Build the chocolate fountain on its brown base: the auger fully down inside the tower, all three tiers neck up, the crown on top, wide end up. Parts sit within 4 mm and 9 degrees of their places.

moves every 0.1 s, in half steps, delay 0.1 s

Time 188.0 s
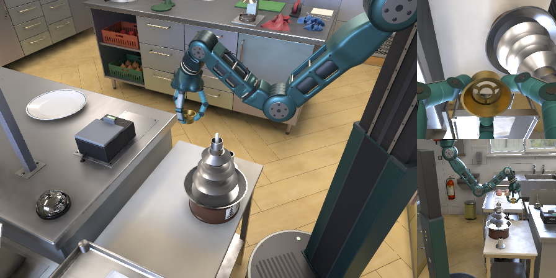C539 R488633444499598482570488430038t500471652i524514651m478513651e553613430

R555470455504464499500t501511496i490487495m503497499
R562480448504466499500t501511496i490487495m503497499
R563496446506468501500t501511496i490487495m503497499
R556518449504472501500t501511496i490487495m503497499
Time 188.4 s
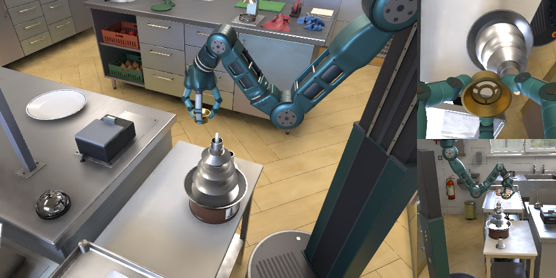C539 R501629434502599487586491449038t500471652i524514651m478513652e560618426

R546532458502478500500t501511496i490487495m503497499
R529534473502486500500t501511496i489487494m503497499
R513528486502492500500t501511496i489487494m503497499
Rt501511496i489487494m503497499
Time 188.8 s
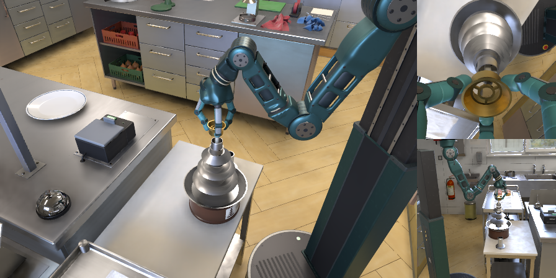C539 R508635428503599490591493460038t500471652i524514651m478513652e570622422

R500504500t501511496i490487495m503496499
Rt501511496i490487495m503496499
Rt501511496i490487495m503496499
R500500500500500498500t501511496i490487494m502496498
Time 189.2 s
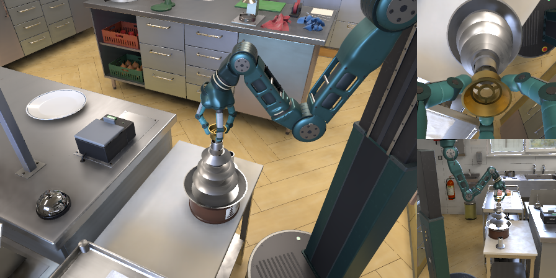C539 R508636427504599490591493460038t500471652i524514652m478513652e571622422

R500504502505500497500t501511496i489487494m502496498
R497508504507500497500t501511496i489487494m502496498
R498508502506500499500t501511496i490487495m502496499
R500508502504500499500t501511496i490488495m502496499
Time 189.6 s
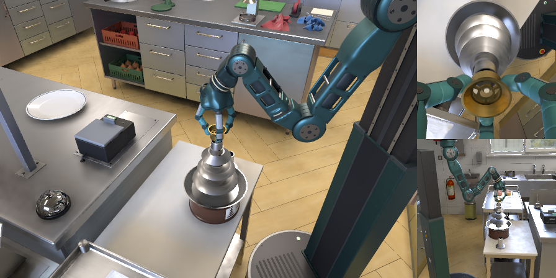C539 R508638428505600493591493460038t500471652i524514651m478513651e571622422

R500510500t501511496i490487495m502496499
R500510500t501511496i490487495m502496499
R500510500t501511496i490487495m502496499
R500510500t501511496i489487494m502496499
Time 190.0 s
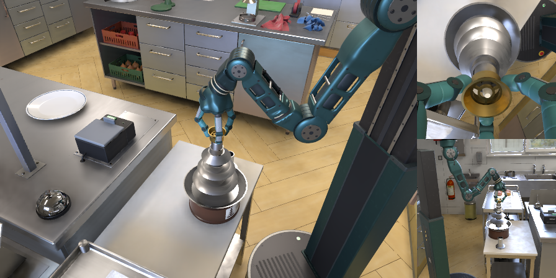C539 R508640428506600494591492460038t500471652i524514651m478513651e572623421

R500510500t501511496i489487494m502496499
R500508500t501511496i490487494m502496499
R500508500t501511496i490487495m502496499
R500510500t501511496i490488495m502496499
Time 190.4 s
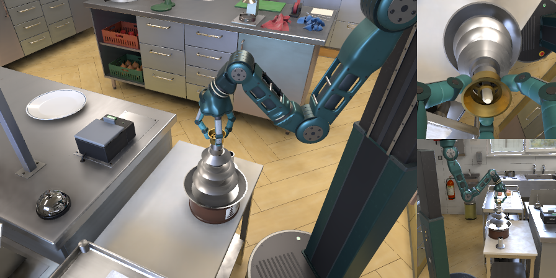C539 R508642428506600494591492460038t500471652i524514651m478513652e573623421

R500510500t501511496i490488495m502496499
R500510500t501511496i490487495m502496499
R500510500t501511496i490487495m502496499
R500508500t501511496i490487495m502496499
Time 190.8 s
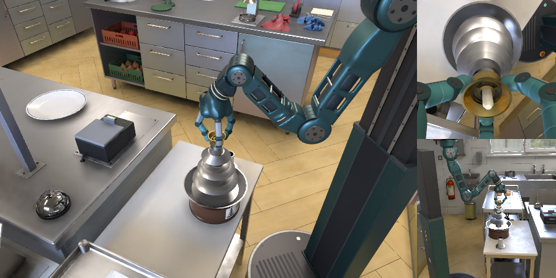C539 R508644428506600494591492460038t500471651i524514651m478513652e574624421

R500504500t501511496i490487495m502496499
Ri490488495m502496499
Rt501510497i490488495m502496499
Rt501510497i490488495m502496499
Rt500506498i493492497m501497499
Rt500502500i498498500m500499500
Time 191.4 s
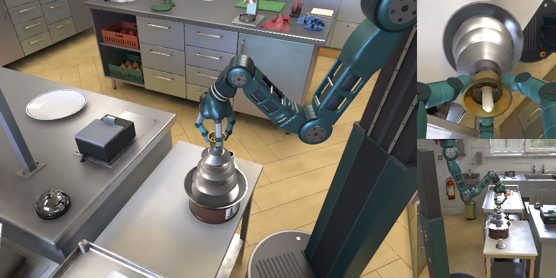C539 R508644428505600494591493460039t500471652i525514651m478513652e575624421

Rt500499500i501500500m499500500
Rt500499500i501501500m499501500
Rt500498500i501501500m498501500
Rt500498500i502501500m497501500
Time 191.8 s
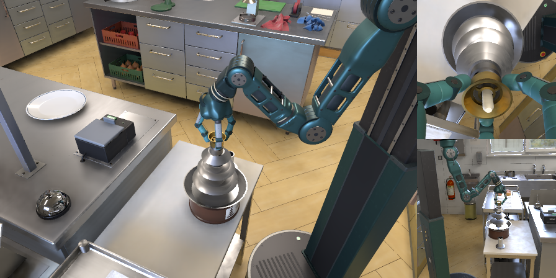C539 R508645428506600494591492460043t500469652i526515652m476514652e575624421

Rt500493500i506504500m492505500
Rt500489500i510505500m488507500
hold
hold
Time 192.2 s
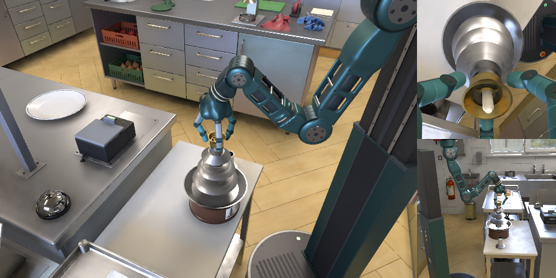C539 R508645428506600494591492460063t500460652i534520652m466519652e575624421

hold
Rm499501501
R500496500
R500482500
R500470502
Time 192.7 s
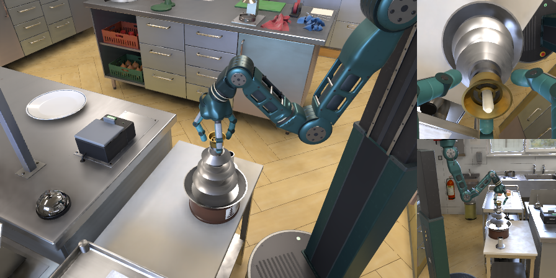C539 R508644428506600494591492460068t500458652i536521652m463521653e574623421

R501464506502502500500
R503460519502506500500
R505454540502514502500
R507450562504522503500
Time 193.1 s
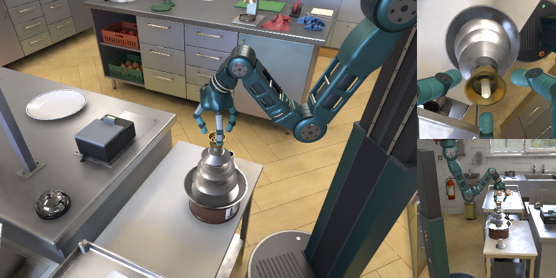C539 R509636431505600495590493457068t500458652i536521652m463521653e569622423

R508452579506528503500
R509462583506530503500
R509476575504526503500
R507488562504520503500
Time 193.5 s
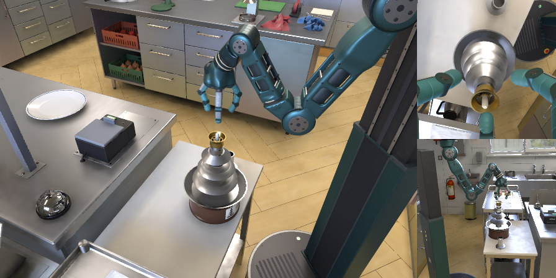C539 R510627447501600497579497439068t500458652i536521652m463521653e564619429

R505494550504514501500
R505496541504510501500
R504496535502506500500
R503498529502504500500
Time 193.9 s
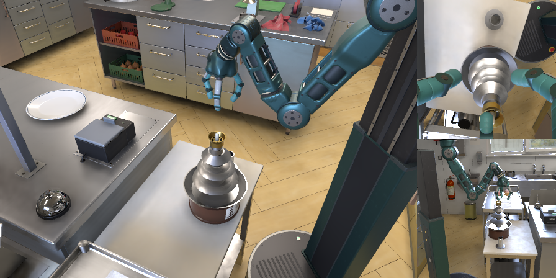C539 R511625459500600499573499431068t500458652i536521652m463521653e563618433

R501498516
hold
hold
hold
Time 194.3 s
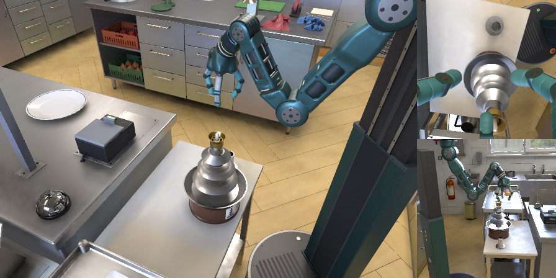C539 R512625461500600500572500431068t500458652i536521652m463521653e563618434

hold
hold
hold
hold
